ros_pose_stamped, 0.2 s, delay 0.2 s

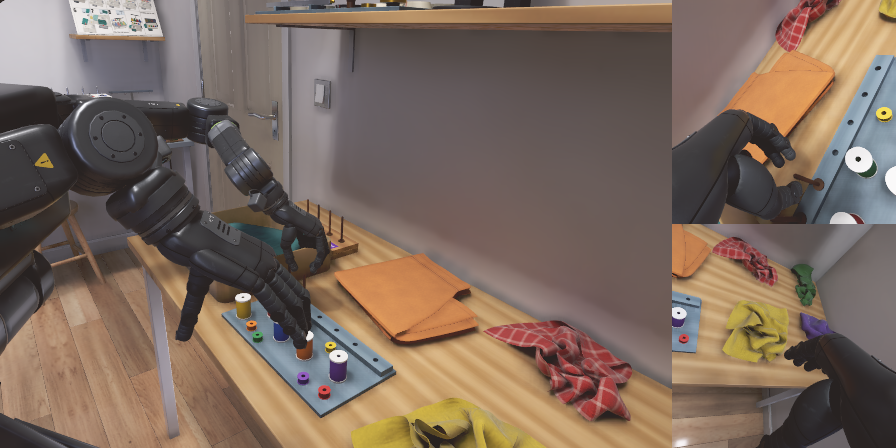R 421 -328 270, 0 0 -100, 100 0 0, 96, tips 15 -12 123, 21 106 124, 4 106 125, -13 107 122, -28 104 102. L 518 98 118, 0 0 -100, -100 2 0, 23, tips 15 -28 124, 24 -66 126, 6 -66 126, -10 -40 66, -22 -39 60. Base. Camera 456 -741 559, 14 91 -38, 99 -14 3
right_pose: {position: {x: 0.4214, y: -0.3275, z: 0.2702}, orientation: {x: -0.707, y: -0.707, z: 0.001, w: 0.001}}
right_gripper: {position: 0.0960}
right_thumb: {thumb_x: 0.0149, thumb_y: -0.0120, thumb_z: 0.1231}
right_index: {index_x: 0.0211, index_y: 0.1056, index_z: 0.1242}
right_middle: {middle_x: 0.0039, middle_y: 0.1063, middle_z: 0.1253}
right_ring: {ring_x: -0.0125, ring_y: 0.1067, ring_z: 0.1216}
right_little: {little_x: -0.0282, little_y: 0.1044, little_z: 0.1022}
left_pose: {position: {x: 0.5182, y: 0.0982, z: 0.1181}, orientation: {x: 0.700, y: -0.714, z: 0.001, w: 0.001}}
left_gripper: {position: 0.0230}
left_thumb: {thumb_x: 0.0155, thumb_y: -0.0280, thumb_z: 0.1241}
left_index: {index_x: 0.0236, index_y: -0.0659, index_z: 0.1257}
left_middle: {middle_x: 0.0060, middle_y: -0.0660, middle_z: 0.1255}
left_ring: {ring_x: -0.0096, ring_y: -0.0405, ring_z: 0.0657}
left_little: {little_x: -0.0216, little_y: -0.0390, little_z: 0.0595}
base: {forward: 0.0000, left: 0.0000, turn_left: 0.000}

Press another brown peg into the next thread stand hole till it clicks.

right_pose: {position: {x: 0.4214, y: -0.3274, z: 0.2701}, orientation: {x: -0.707, y: -0.707, z: 0.001, w: 0.001}}
left_pose: {position: {x: 0.5180, y: 0.1000, z: 0.1181}, orientation: {x: 0.700, y: -0.714, z: 0.002, w: 0.000}}
left_gripper: {position: 0.0233}
left_thumb: {thumb_x: 0.0154, thumb_y: -0.0278, thumb_z: 0.1242}
left_index: {index_x: 0.0236, index_y: -0.0658, index_z: 0.1257}
left_middle: {middle_x: 0.0060, middle_y: -0.0661, middle_z: 0.1255}
left_ring: {ring_x: -0.0097, ring_y: -0.0407, ring_z: 0.0653}
left_little: {little_x: -0.0206, little_y: -0.0391, little_z: 0.0590}
